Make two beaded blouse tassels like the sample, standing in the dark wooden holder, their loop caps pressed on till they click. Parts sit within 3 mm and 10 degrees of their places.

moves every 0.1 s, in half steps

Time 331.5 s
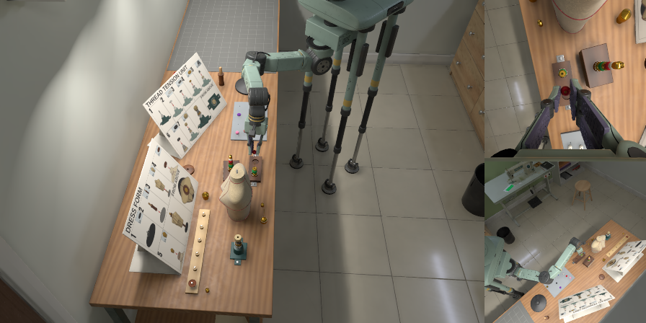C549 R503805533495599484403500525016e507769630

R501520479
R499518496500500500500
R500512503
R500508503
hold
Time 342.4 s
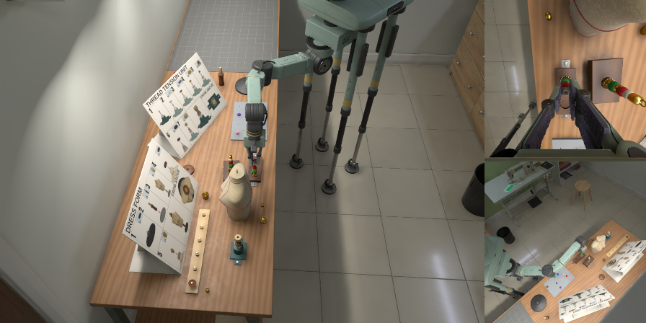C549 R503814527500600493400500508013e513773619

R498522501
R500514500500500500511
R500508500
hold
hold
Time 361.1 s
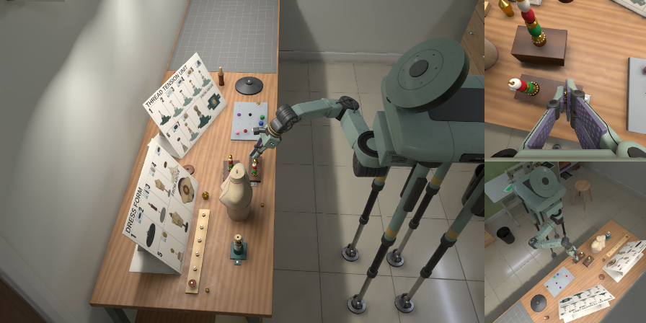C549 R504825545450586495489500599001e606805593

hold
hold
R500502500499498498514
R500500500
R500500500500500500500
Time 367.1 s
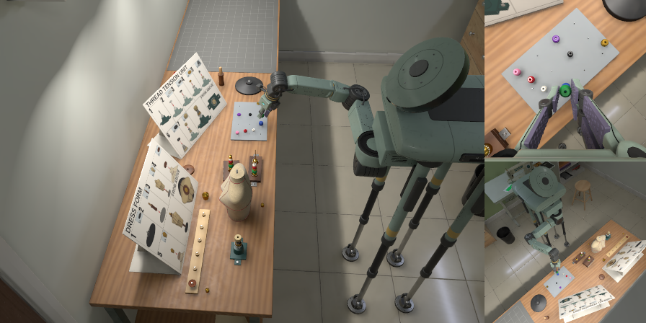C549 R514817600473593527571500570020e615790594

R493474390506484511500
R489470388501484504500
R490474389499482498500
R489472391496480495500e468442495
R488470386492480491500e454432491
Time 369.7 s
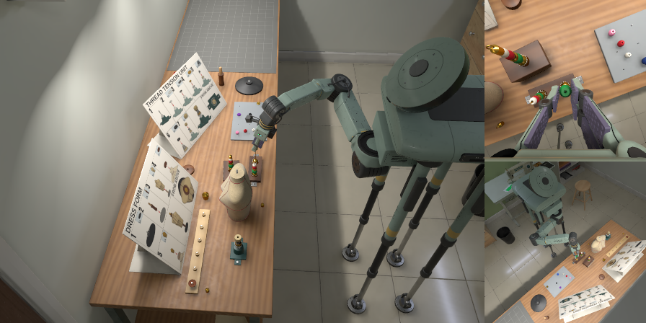C549 R505810544474596513543500590020e592772589

R500510500
R500508500
hold
hold
hold
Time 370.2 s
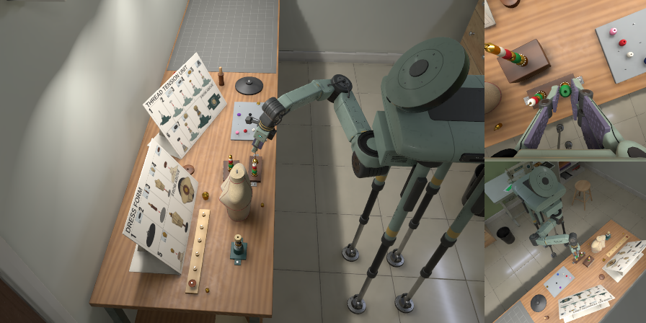C549 R505812544474596513543500590020e592773589

R500526500
R500550500
R500560500
R502554499
R502542499
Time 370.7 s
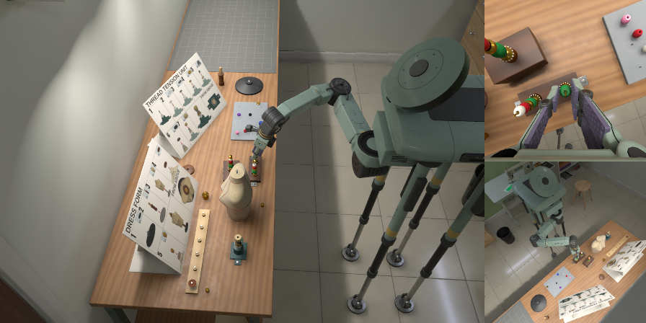C549 R505824544474596513543500590020e592778590

R500528500500500500511
R500514500
hold
R500500500
hold
hold
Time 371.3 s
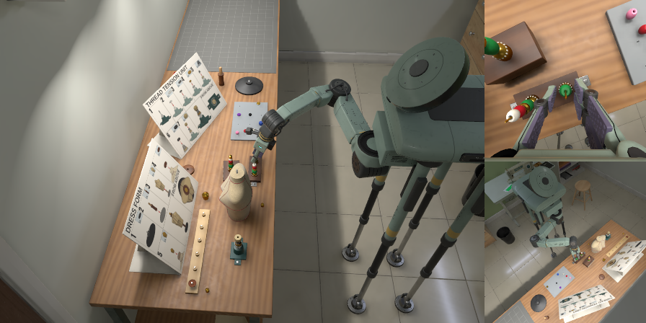C549 R505827544474596513543500590031e592780591

R500468500
R500432503
R500410510501502502497
R500412526503504503500
R499444562503508507500
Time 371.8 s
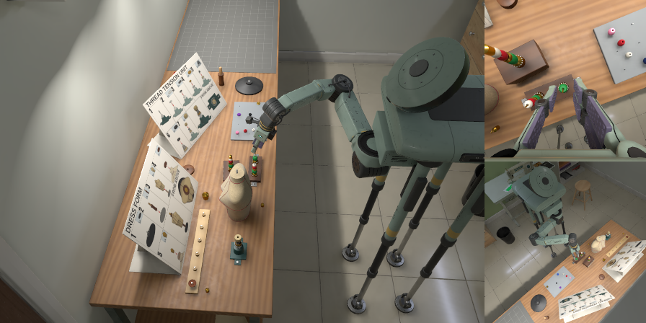C549 R505811547473595514544500590028e593772589

R500480598506514511500
R501506615509516514500e564526515
R502514617513514516500e563532514
R502518614515510516500
R502518617515510516500
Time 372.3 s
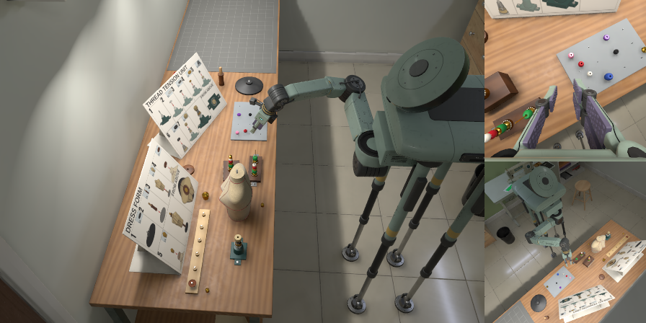C549 R505810575464590525554498584028e609777592

R501518615514508511500
R501516615512508506500
R505516614502508493500
R508512615491506482500
R510512613483506475500
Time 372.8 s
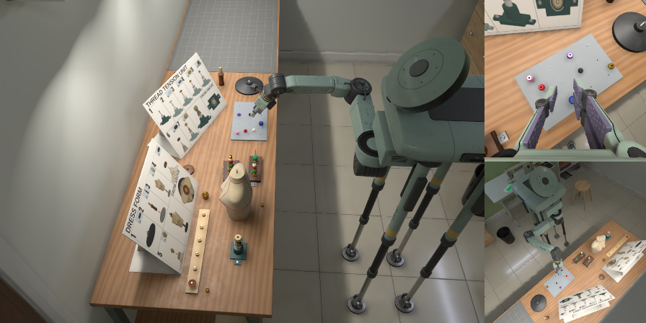C549 R506814605467589531560494580028e614780593

R510512611479506474500
R508516612476504473500
R509518609474504475500
R508520596477504478500
R507522585481504482500
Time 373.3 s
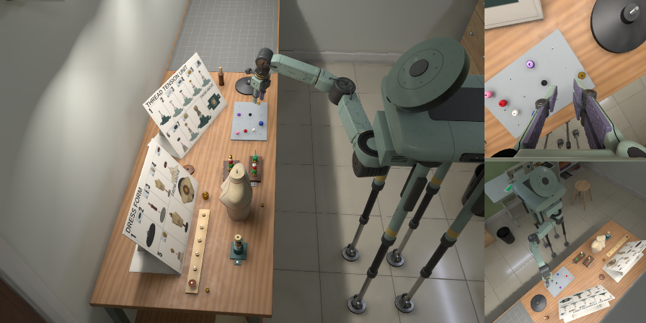C549 R509818634490599510562499578028e595778591

R505526563487502487500
R504530543492502491500
R504526520
R502518506
R502510499
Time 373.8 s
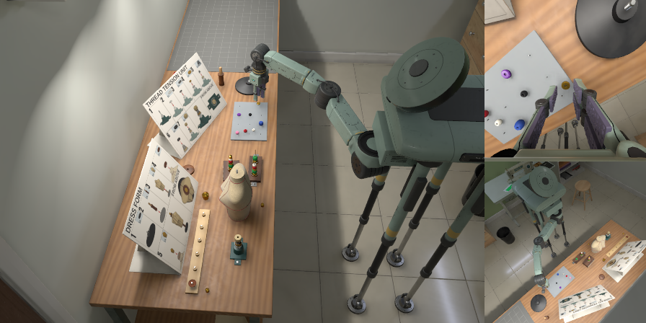C549 R510825644497600502563500577028e582780588

R500506497500500500500
hold
R500502500
hold
hold
R500518500
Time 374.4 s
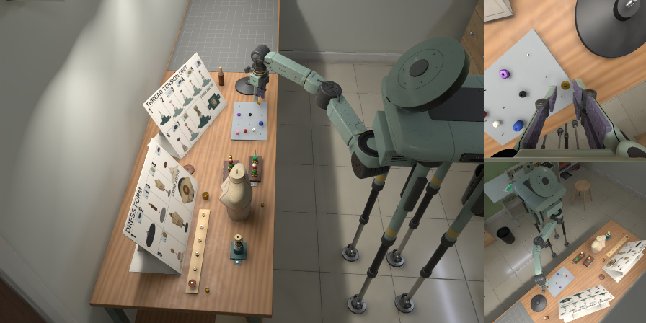C549 R511826643497600502563500577028e583780588

R499534498
R499538498
R500526500
R503516500
hold
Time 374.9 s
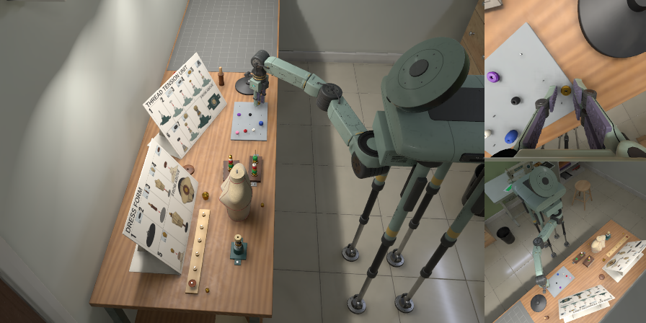C549 R511833643497600502563500577028e584784589

R500502500
hold
R498500501500500500484
hold
hold
hold
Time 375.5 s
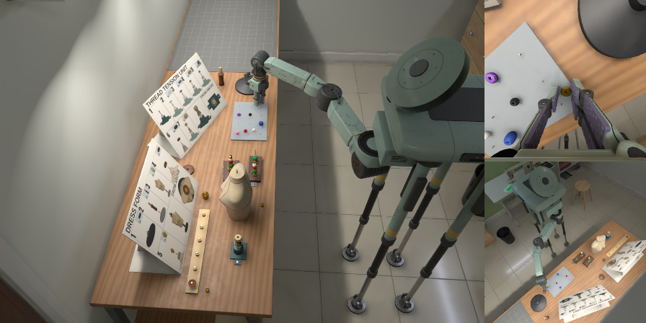C549 R510833643497600502563500577018e584784589

hold
hold
hold
hold
R501472494501500502500
R499444486505498503500
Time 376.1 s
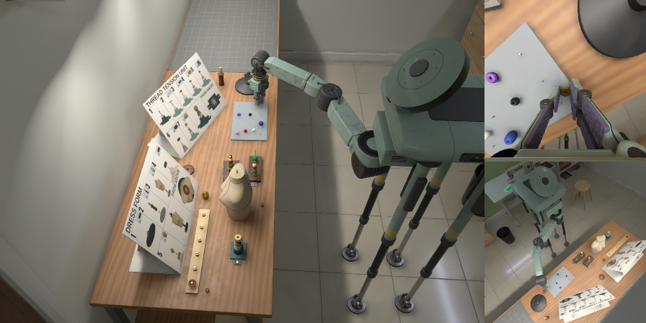C549 R510831643497600502563500577017e585784589

R498440460511496507500
R498456434514496511500e581490517
R499466416519494518500e595502518
R497470404522492521500
R498474396523492522500
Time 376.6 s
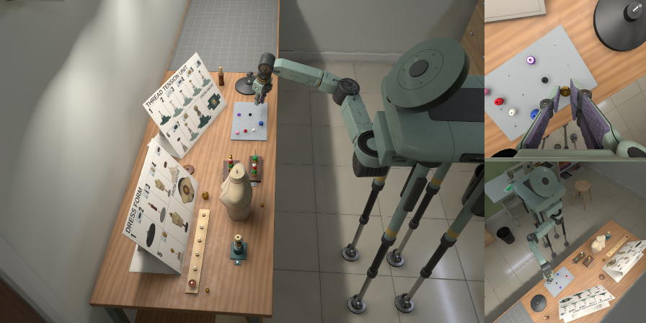C549 R510819626484597518560495580017e605780593

R497478394525492524500
R498478396523492525500
R498476393520490525500
R500478395511488517500
R497478392501488507500
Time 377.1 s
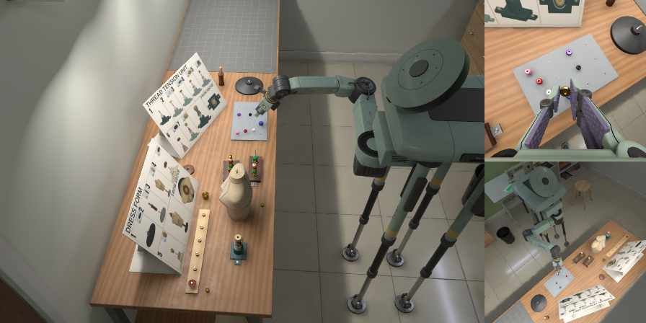C549 R510813598463586534555490583017e619779592

R495478396491488495500
R494480397482486484500
R492480398477486475500
R492482401476486470500e420478493
R492484404479484471500
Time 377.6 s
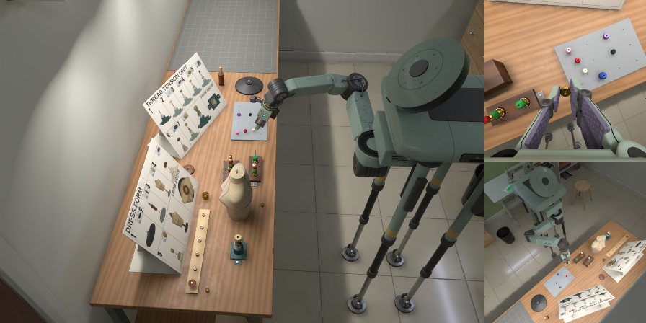C549 R508808571473595518544496590017e607773591

R490488405482484471500
R490490405483484473500
R491496409485482476500
R495504427491484482500e451468478
R496512447494490487500e469466481
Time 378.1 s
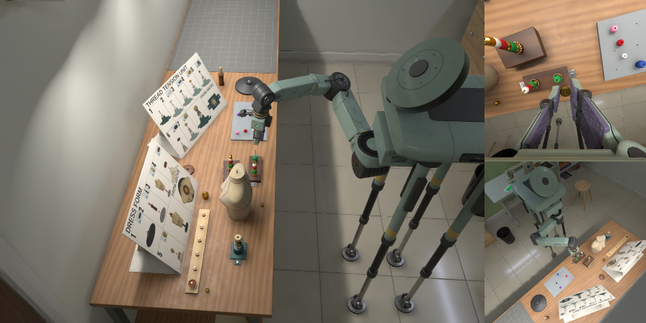C549 R506806548494600503529499596017e588767587

R499514470497494493500
R501516489
R503514497
R504508499
R502504499
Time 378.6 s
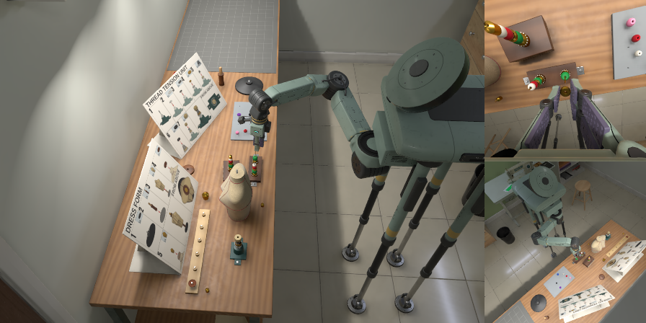C549 R507810544497600501527500596017e587766586

R500502500
hold
hold
hold
R496502501
R491506502
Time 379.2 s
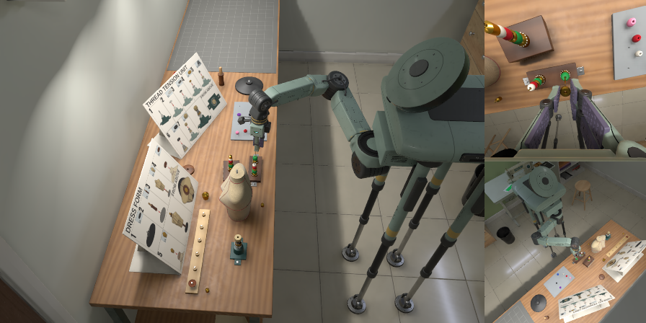C549 R506810544497600501527500596017e586766586

R490508503
R490506503
R488504502
R491506502
R496510501
